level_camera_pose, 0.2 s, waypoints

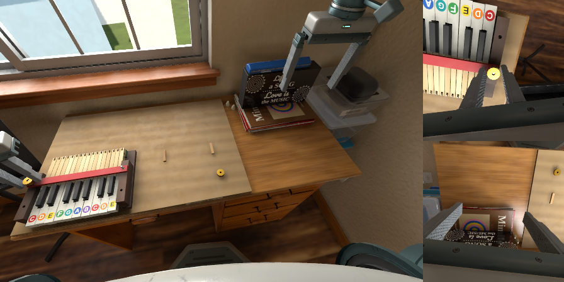R 269 293 422, 0 100 0, -100 0 -8, 128. L -537 481 222, 0 100 0, -87 0 -49, 32. Base. Camera 574, 0 79 61, 100 0 0
R567573356500600500400500492128 L366620306500600500413500451032 B500500500

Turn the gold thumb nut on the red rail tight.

R567573355500600500400500492128 L366620305500600500461501408032
